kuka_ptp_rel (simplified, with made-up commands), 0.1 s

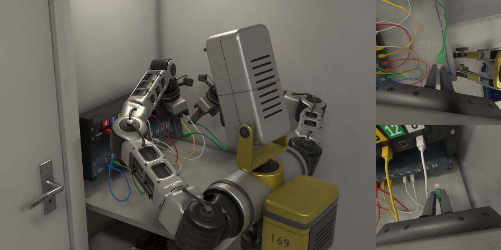R joints 105 71 -94 85 89 -61 8, 575 -427 149, 63 9 -77, 13 -99 -1, 13. L joints 111 -10 -78 56 111 -97 -36, 415 -145 226, -7 -23 -97, -95 31 -1, 10. Torso joints 325. Base. Camera -525 983 832, 58 -73 -37, -78 -63 0

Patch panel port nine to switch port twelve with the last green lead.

R: PTP_REL {A1 -1.00, A2 -2.39, A3 -1.45, A4 -3.11, A5 0.65, A6 2.38, A7 -0.78}
R: GRIP(0.0)
L: PTP_REL {A1 0.06, A2 0.03, A3 0.05, A4 -0.01, A5 0.04, A6 -0.06, A7 -0.01}
L: GRIP(0.4)
